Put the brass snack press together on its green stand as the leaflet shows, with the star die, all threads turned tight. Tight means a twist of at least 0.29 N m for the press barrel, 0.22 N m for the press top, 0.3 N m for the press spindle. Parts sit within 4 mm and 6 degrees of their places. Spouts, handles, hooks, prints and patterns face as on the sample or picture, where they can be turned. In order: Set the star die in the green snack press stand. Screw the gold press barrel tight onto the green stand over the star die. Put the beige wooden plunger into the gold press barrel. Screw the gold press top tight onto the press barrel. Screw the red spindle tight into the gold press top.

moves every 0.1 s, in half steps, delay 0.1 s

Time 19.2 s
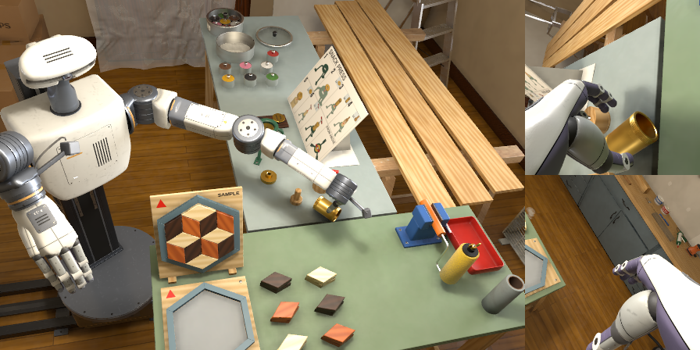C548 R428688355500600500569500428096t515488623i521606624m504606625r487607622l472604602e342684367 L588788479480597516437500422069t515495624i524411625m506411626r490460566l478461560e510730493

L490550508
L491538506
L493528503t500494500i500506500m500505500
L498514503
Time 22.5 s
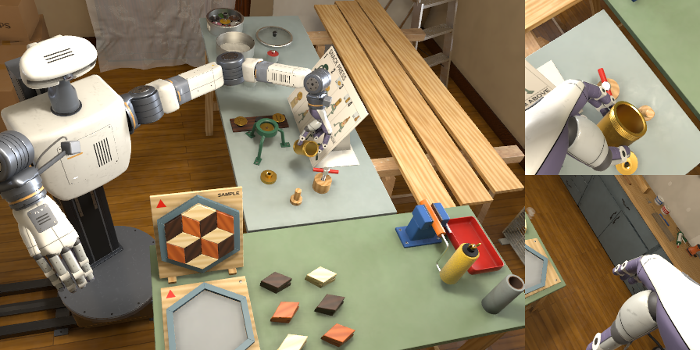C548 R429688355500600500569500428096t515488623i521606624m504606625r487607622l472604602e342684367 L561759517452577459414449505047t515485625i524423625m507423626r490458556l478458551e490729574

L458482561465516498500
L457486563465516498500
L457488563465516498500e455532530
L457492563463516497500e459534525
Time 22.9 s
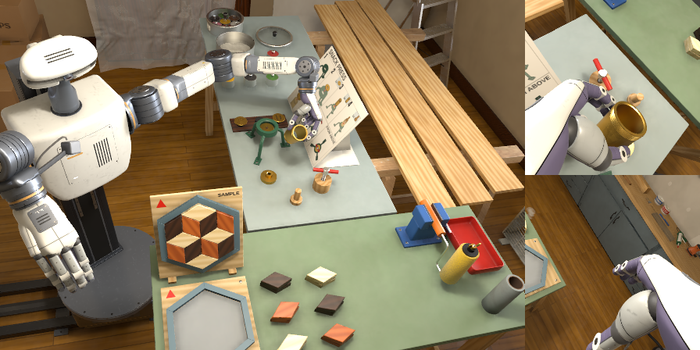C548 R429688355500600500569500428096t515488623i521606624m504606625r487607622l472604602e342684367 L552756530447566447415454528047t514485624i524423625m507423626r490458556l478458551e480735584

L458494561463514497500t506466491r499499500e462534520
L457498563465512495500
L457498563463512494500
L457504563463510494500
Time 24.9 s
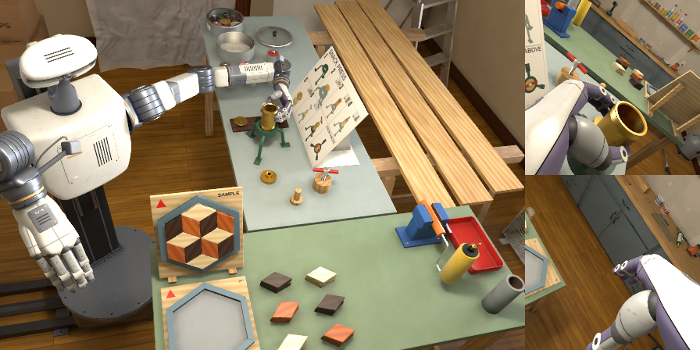C548 R429688355500600500569500428096t515488623i521606624m504606625r487607622l472604602e342684367 L530765560440528425422501563047t516485625i524423625m507423626r490457556l478458551e463756589

L500504500
L500504500
hold
L498502499
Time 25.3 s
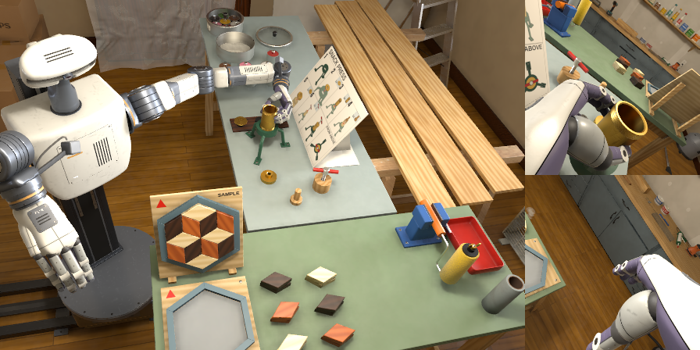C548 R429688355500600500569500428096t515488623i521606624m504606625r487607622l472604602e342684367 L530767560440528425422501563047t516485625i524423625m507423625r490457556l478458551e463756589

L499500497
hold
L499500497t502473494i498512498m499512497
Lt501491499i499504499m500504499
Lt500501500i500499500m500499500
L499500497500500500500t500503500i501497500m500497500
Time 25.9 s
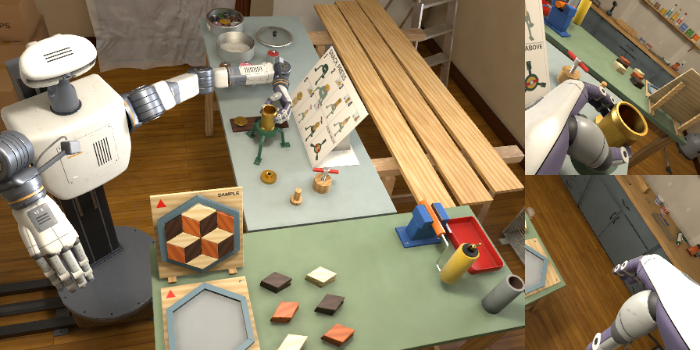C548 R429688355500600500569500428096t515488623i521606624m504606625r487607622l472604602e342684367 L530767560440528425422501563049t516487625i524423625m506423625r490457556l478458551e463756589

Lt500504500i501495500m500495500
Lt500508500i500490500m500489500r500502503l500502504
L500500500501500498500t499507500i499493500m500492500r501503504l500501503
L500498500506500495500t499502500m500496500r500502506l501502506
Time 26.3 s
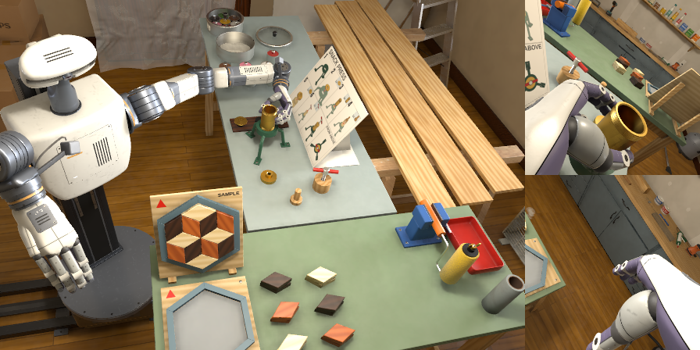C548 R429688355500600500569500428096t515488623i521606624m504606625r487607622l472604602e342684367 L530767560440528425422501563063t516493625i524416625m507416625r490458558l478459552e463756589

L500496500515500489500l500500503
L498492499521500483500t499497500r500500502l500500503
L497488498526500479500r500500502l500500502
L497488498527500478500r500500502e480494511
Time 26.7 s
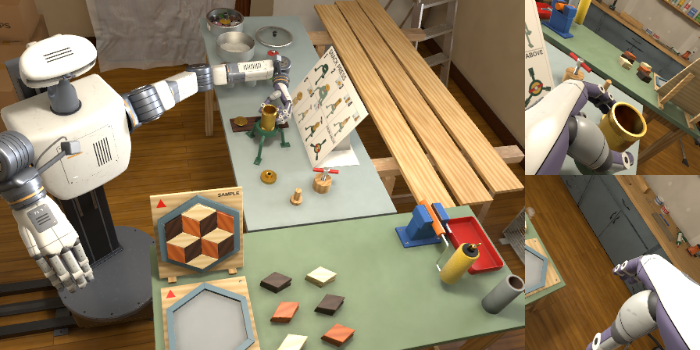C548 R429688355500600500569500428096t515488623i521606624m504606625r487607622l472604602e342684367 L530766560443542429423501563065t515494625i523414625m506414625r490460562l478460557e462755590

L497488498529500476500r500500502
L498488499527500478500r500500502l501500501
L497488498527500478500r500500502
L498490496527500478500
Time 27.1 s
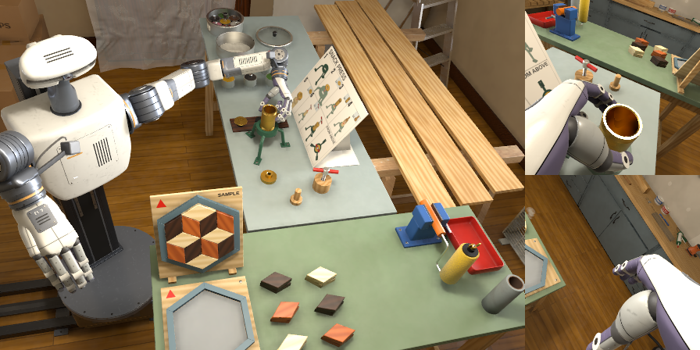C548 R429688355500600500569500428096t515488623i521606624m504606625r487607622l472604602e342684367 L530765560452565441423501563064t515493625i523414625m506414625r490460565l478460558e458753593

L498490496527500478500l500501501
L496490495529500479500
L496490495527500478500
L496490495529500476500
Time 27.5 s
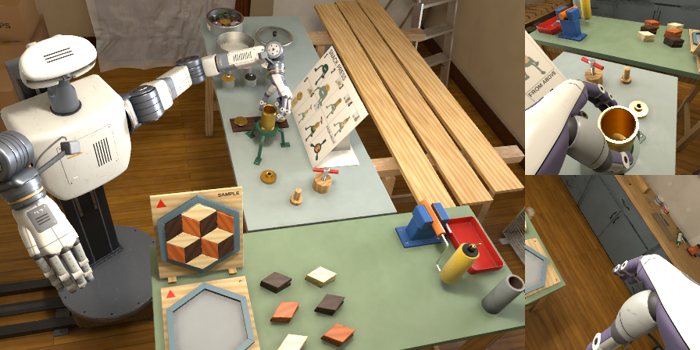C548 R429688355500600500569500428096t515488623i521606624m504606625r487607622l472604602e342684367 L530763560464583456423500564064t515493625i523414625m506414625r490460566l478461559e453751595

L495490497527500478500
L496490495527500478500e482500505
L496492495527500478500e481502504
L495494494527500478500e481502504
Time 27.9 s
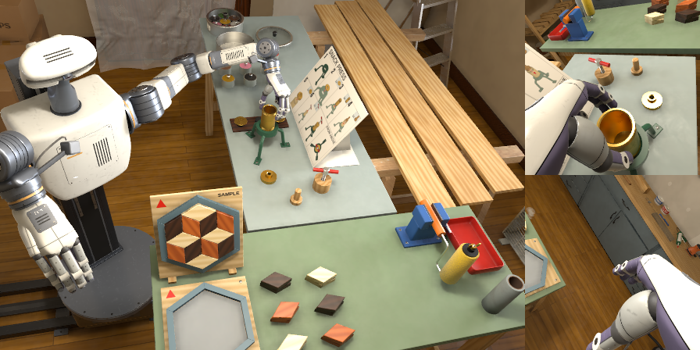C548 R429688355500600500569500428096t515488623i521606624m504606625r487607622l472604602e342684367 L529762560480595475423501564064t515493625i523414625m506414625r490460566l478461560e449750596

L495492494527500478500
L496494495525500481500
L496496495521500483500
L497498498516500487500
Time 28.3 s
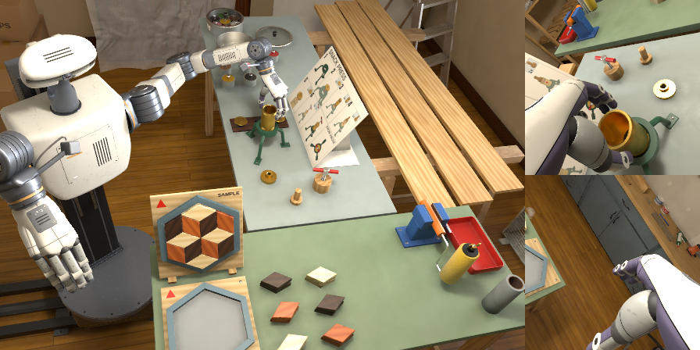C548 R429688355500600500569500428096t515488623i521606624m504606625r487607622l472604602e342684367 L529761559494600493423500564064t515493625i523414625m506414625r490460566l478461560e445749597

L498500499510492492500
L500502500505454496500e478498504
L500502500503412499500e474490506
L497500501500392500500
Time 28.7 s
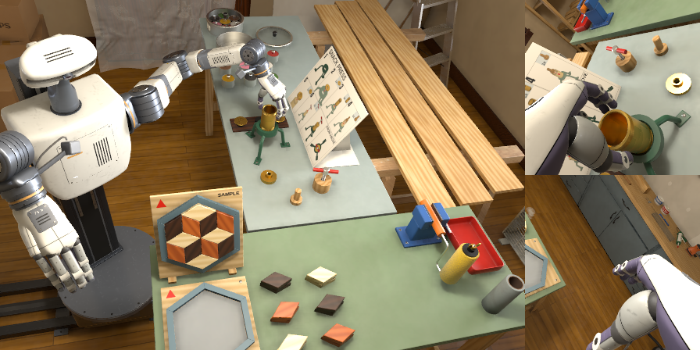C548 R429688355500600500569500428096t515488623i521606624m504606625r487607622l472604602e342684367 L529761559500600500411499545064t515493625i523414625m506414625r490460566l478461560e441749598

L500498500500386500500e511472505
L502500501500384500500
L503500499500384500500
L502500501500384500500e576438491
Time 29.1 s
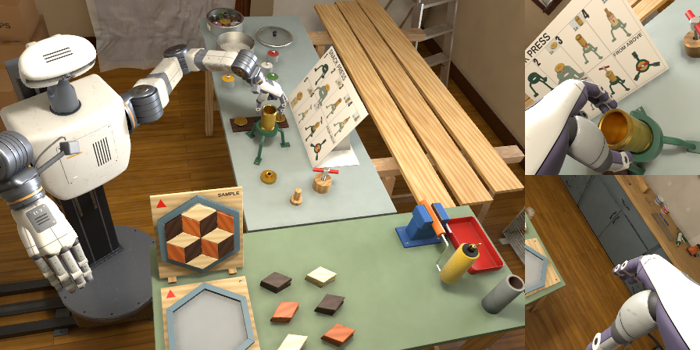C548 R428688355500600500569500428096t515488623i521606624m504606625r487607622l472604602e342684367 L529761560499600500406500466064t515493625i523414625m506414625r490460566l478461560e443743599

L500500500500388500500e584416483
Re500500500 L500500500502406501500e571420481
L498500499502428501500e555438479
L499502502499438502500e543442479
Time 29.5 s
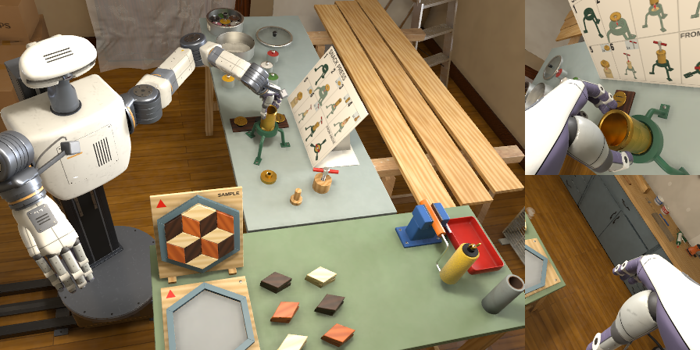C548 R429688355500600500569500428096t515488623i521606624m504606625r487607622l472604602e342684367 L529760560500600500453500412064t515493625i523414625m506414625r490460566l478461560e458728596

L499502502499440502500e540428474
L500500500502440501500e537420470
L499500497502438501500e534426468
L498500499500436500500e534438465
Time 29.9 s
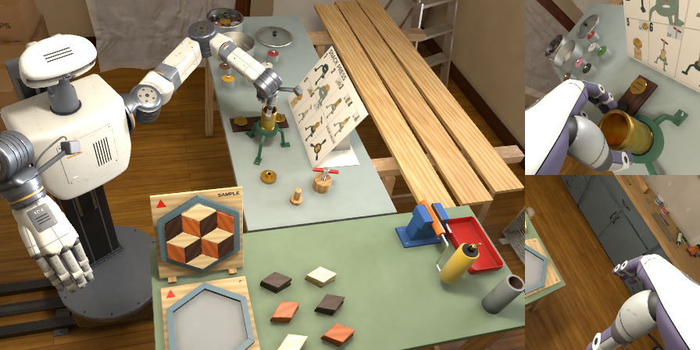C548 R429688355500600500569500428096t515488623i521606624m504606625r487607622l472604602e342684367 L529761560500600501495501400064t515493625i523414625m506414625r490460566l478461560e466714591

L499500502500430500500e532444464
L499500502500416500500e535448459
L500502500500412500500t500496500i500505500m500505500e533456459
L498500499500428500500e524468468
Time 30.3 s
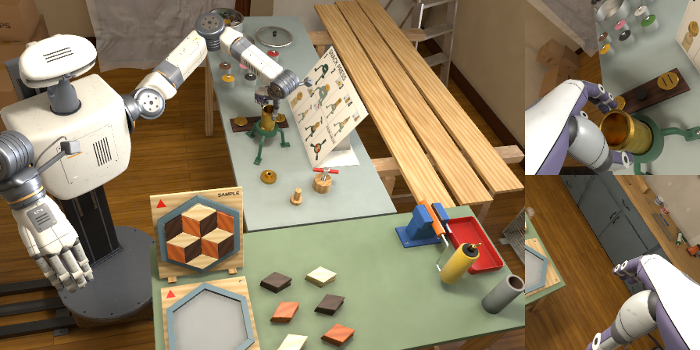C548 R429687355500600500569500428096t515488623i521606624m504606625r487607622l472604602e342684367 L528761560500600500550500413064t515493625i523414625m506414625r490460566l478461560e473702583

L498500499500448500500i500505500m500505500e515478479
L499500502499454502500t500496500i500505500m500505500e509450465
L498502503499456502500i500505500m500505500e510412436
L500498500500460500500t500496500i500505500m500505500e510406422
